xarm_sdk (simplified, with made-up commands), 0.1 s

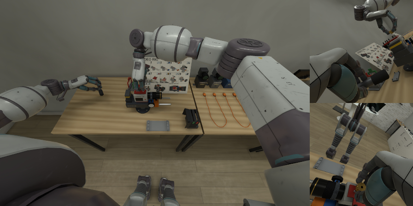R 556 156 249, 8 -1 -100, -99 11 -8, 18, tips 21 37 153, 34 76 155, 8 76 154. L 590 515 156, 40 -50 -77, -47 61 -64, 14, tips 22 -39 153, 34 -73 155, 9 -74 154. Base. Head 8 54. Camera 101 10 718, 58 8 -81, 14 -99 0
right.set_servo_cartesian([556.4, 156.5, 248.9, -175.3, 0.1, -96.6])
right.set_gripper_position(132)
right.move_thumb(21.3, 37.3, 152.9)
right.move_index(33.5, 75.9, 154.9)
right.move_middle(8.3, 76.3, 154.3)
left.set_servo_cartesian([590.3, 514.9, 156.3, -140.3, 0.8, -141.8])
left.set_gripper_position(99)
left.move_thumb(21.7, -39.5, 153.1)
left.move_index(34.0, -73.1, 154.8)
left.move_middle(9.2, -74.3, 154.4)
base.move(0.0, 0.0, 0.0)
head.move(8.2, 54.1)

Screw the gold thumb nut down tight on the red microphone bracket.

right.set_servo_cartesian([556.8, 155.5, 246.6, -175.4, 0.3, -96.6])
right.set_gripper_position(24)
right.move_thumb(22.4, 48.4, 150.0)
right.move_index(32.3, 68.7, 152.9)
right.move_middle(8.6, 71.4, 152.5)
left.set_servo_cartesian([590.1, 515.3, 156.2, -140.3, 0.8, -141.8])
left.set_gripper_position(0)
left.move_thumb(22.7, -57.5, 147.9)
left.move_index(32.4, -64.1, 151.8)
left.move_middle(8.3, -65.6, 150.6)
